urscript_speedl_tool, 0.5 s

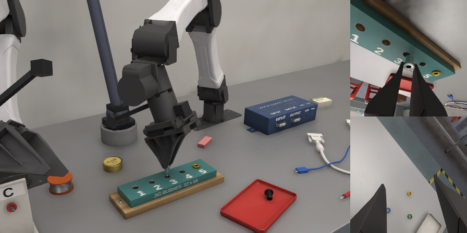R -174 268 457, 69 60 -41, -2 -55 -84, 75. L -19 389 690, 33 92 -21, 49 2 87, 17. Camera 455, 0 38 92, 100 0 0

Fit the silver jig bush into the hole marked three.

speedl(in_tool([0.000, 0.000, 0.000, 0.00, 0.00, 0.00]), a=5) # right
rq_move(0) # right
speedl(in_tool([-0.005, -0.010, 0.004, 0.05, 0.08, 0.02]), a=5) # left
rq_move(232) # left
